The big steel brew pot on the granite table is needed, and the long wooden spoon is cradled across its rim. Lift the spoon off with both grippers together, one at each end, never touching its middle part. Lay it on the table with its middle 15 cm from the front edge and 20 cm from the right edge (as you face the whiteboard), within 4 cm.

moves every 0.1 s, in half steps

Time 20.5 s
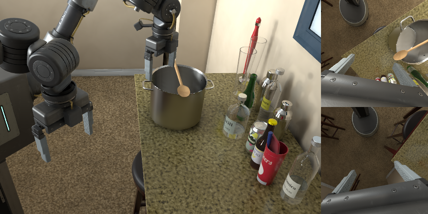C537 R453624380500600500562500578110e377558373 L506625471500600500562500578110e451560504

R500500500500500500463 L500500500500500500460
R502504511508506502500 L508506508500510500460
R506514526520516502500 L522516519500524500460
R510520537528524504500 L535524526500534500460
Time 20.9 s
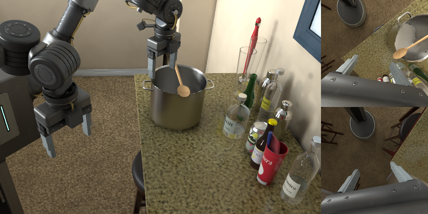C537 R453626383499600508567495574082e379559370 L509627474500600500570500572083e452560504

R513522542532526505500 L541528528500538500460
R513520542532526503500 L541528528500540500464
R511518543532524503500 L538526531500540500500
R511518543532524503500 L534526530500538498500
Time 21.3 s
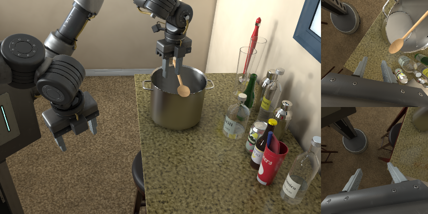C537 R456630392499596529579483558073e384565356 L517633480499600500587501550040e456563504

R511518543532524505500 L534526530500538498500
R513518542532526505500 L536526531500538498500
R513518542532526503500 L539526529500538500500
R514518540532526503500 L539526529500538500500
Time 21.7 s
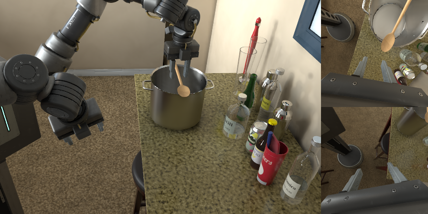C537 R458634400503587549589475539073e389573343 L524638486499600500597501526040e460565503

R514518540532526503500 L539528529500538500500e530522496
R514516540532526505500 L538526531500540498500e531524501
R513516542532526505500 L538526531500540498500
R515516542532524503500 L538526531500538498500
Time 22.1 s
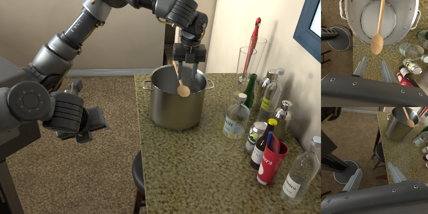C537 R461637409510575565595473516073e393585331 L532644492500600500600500498040e466569502

R516516540532524503500 L536526531500538498500e531526497
R514516538532526503500 L537526529502538500500
R514516538532526503500 L539526529500538500500
R516516538532526503500 L539526529500538498500
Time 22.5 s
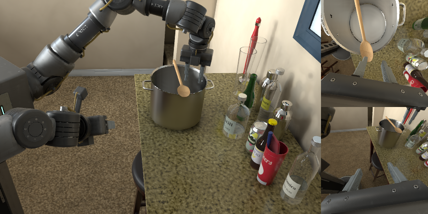C537 R464640416520562576596474496073e396599323 L538648498499600500597501475040e472574500

R516516538532524505500 L536526531500538498500
R514514538530524505500 L536526531500538498500
R514514536530524503500 L538526531500538500500
R516516536530526503500 L537526529500538500500
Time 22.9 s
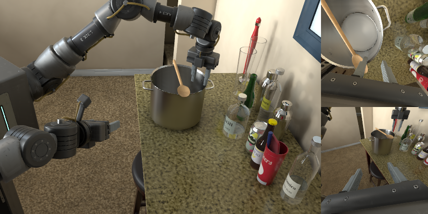C537 R467643424533544584594481472073e400612319 L547654505499600500585500447040e477579498

R517516535530526503500 L533524526500534500500
R511510525524518503500 L521516517500522498500
L508506508500510498500
hold
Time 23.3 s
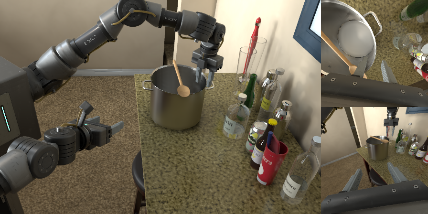C537 R469645428541534585591488461073e402623319 L550657508500600500577500436040e481583496

hold
hold
hold
L502504500
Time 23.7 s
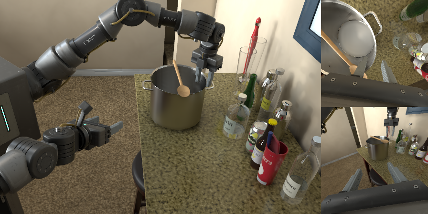C537 R469645428541534585591487461073e402623319 L550657507500600500577500436040e481583496

L502520502
L500538502500498500500
R500500500 L500550502
L502550502500498500500
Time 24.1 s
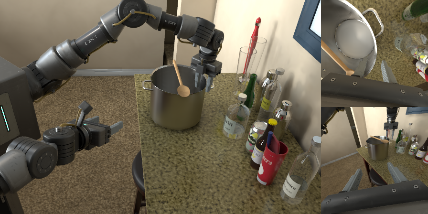C537 R469645428541534585591487461073e402623319 L550665508500600500578500437040e482586499

L502544502
L502534502
L500518500
L498506500
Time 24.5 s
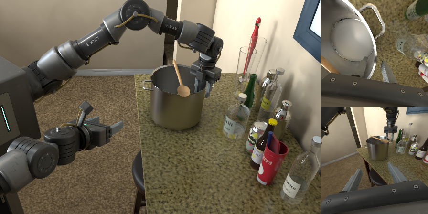C537 R469645428541534585591487461073e402623319 L551671508500600500578500437040e483589501

hold
L498500500500500500460
hold
hold
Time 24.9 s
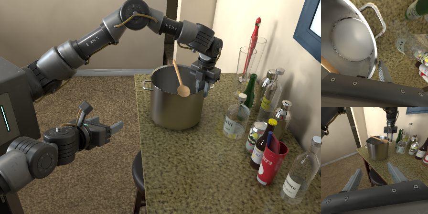C537 R469645428541534585591487461073e402623319 L551671508500600500578500437025e483589501

L500498500
hold
hold
R500500500 L499498496
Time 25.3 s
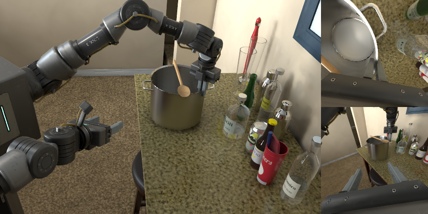C537 R469645428541534585591487461073e402623319 L551671509500600500578501438007e483589501

R502502502502502500500 L491498486500512500500
R503506505504504501500 L479498473498524500500
R503508507506504499500 L467498464498536498500
R503508507504504499500 L459498462498540500500
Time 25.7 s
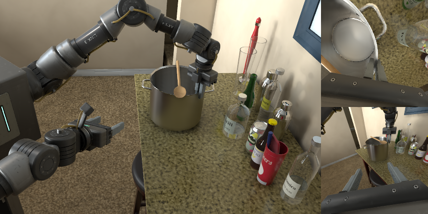C537 R470647429543531585590488458073e403625319 L546671503500600501567501426007e481586502

R502508509504504501500 L455498465498542500500
R504510511506506501500 L454498469498542500500
R506510512506506501500 L453498471498542500500
R506510510506504501500 L453498473498542502500
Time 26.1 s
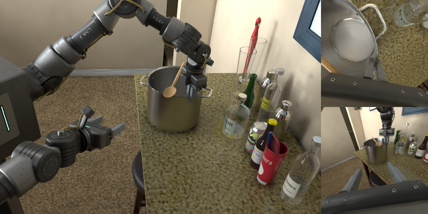C537 R471649432546529584589491455073e404629320 L537671497500600501544501410007e475579504

R506510510506504499500 L450498476498542502500e472480526
R506510510506504499500 L447498480498542502500e471488537
R504510511506506501500 L446498484498542502500e472494543
R504510509506506501500 L445498488498542502500e472496541
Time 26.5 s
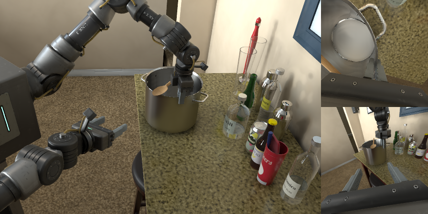C537 R472651434548526584587493452073e405633321 L527671493500600501518501402007e469576509

R504508509 L444498492498542502500e471492537
R505508507504504499500 L444498492498542502500e469488530
R505508507506504501500 L446498486498538502500e473494529
R503510507506504501500 L448498476498532502500e481502529
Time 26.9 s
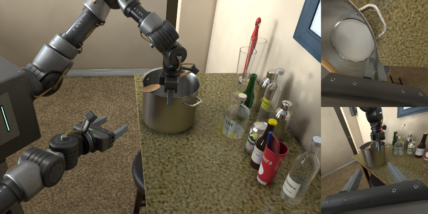C537 R473652435550523583586495450073e406636322 L518671492501600501494501400007e463574516

R505508507504504501500 L453498455498518502500e491500512
R503508507504504501500 L457498435e501498494
R503506505504504501500 L456498421500500502500e512504490
R502506500504504499500 L460498415e519508488
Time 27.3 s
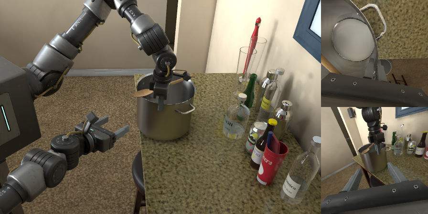C537 R474654437552521582585497447073e407639324 L508671479501600501485501401007e463574516

R502506502504502499500 L465498416
R501506506504502501500 L475498421498498502500e522502466
R503504505504502501500 L490498426498492502500e528510467
R503504505504504501500 L507498434498486502500e533512464
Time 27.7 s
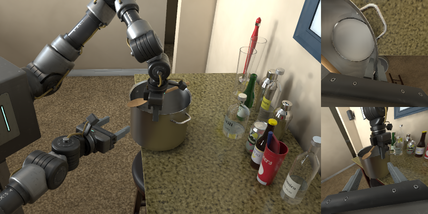C537 R474655438554519582584499446073e408642325 L505671464500600501490501401007e468575510

R503504503 L522498446498480502500e532514466
R502504502502502500500 L528498457498480500500e531518472
R502504502502502498500 L526498465498482500500e524516477
R499504504 L523498472498484500500
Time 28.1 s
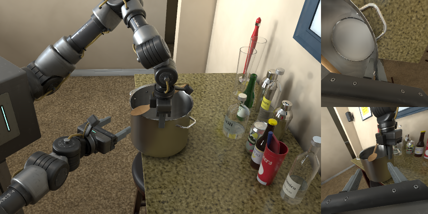C537 R475656439555518582583500444073e408644326 L510671456500600501504501400007e474578503

R498502502502500500500 L514498483
hold
R500500498
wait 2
L500498498498500500526
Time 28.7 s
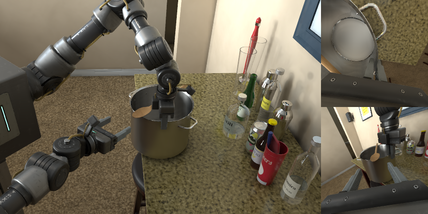C537 R475656439555518582583500444073e408645326 L511671455500600501507501400007e475578501

hold
hold
hold
L498500502
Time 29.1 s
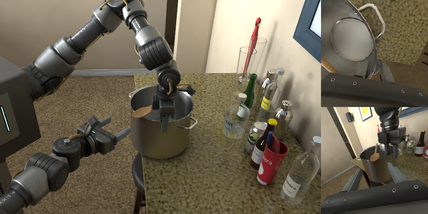C537 R475657439555517582583500444073e408645326 L512671454500600500507500400033e475578501

hold
L498482500
L500452500e487488505
L503424507500500498500e479482510
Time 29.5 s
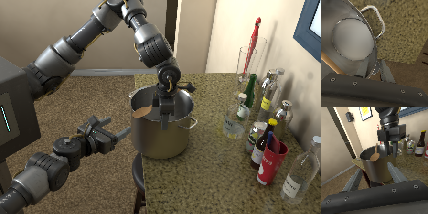C537 R475657439555517582583500444073e408645326 L512667454500600500507500400033e474577502

L506412520503496497500e471474510
L514426538504486493500e469472511
L524456559507474489500e471480518
L530484574507466485500e476490525
